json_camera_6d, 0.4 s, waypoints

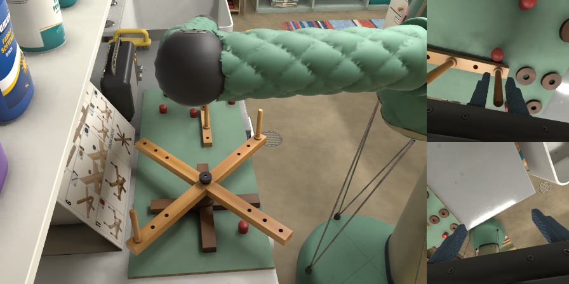R -8 -538 1377, 0 75 66, 24 -64 73, 110. L -29 -138 1215, -1 75 66, -8 -66 75, 27. Camera 769, 1 -75 -66
{"right": {"position": [-0.008, -0.538, 1.377], "rotation": [-0.971, -0.159, 0.176, 0.237, -0.638, 0.733], "gripper": 0.110}, "left": {"position": [-0.029, -0.138, 1.215], "rotation": [-0.997, 0.046, -0.066, -0.079, -0.655, 0.751], "gripper": 0.027}}

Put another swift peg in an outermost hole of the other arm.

{"right": {"position": [-0.008, -0.537, 1.377], "rotation": [-0.971, -0.160, 0.176, 0.237, -0.639, 0.732], "gripper": 0.110}, "left": {"position": [-0.029, -0.141, 1.213], "rotation": [-0.998, 0.042, -0.053, -0.068, -0.660, 0.748], "gripper": 0.000}}
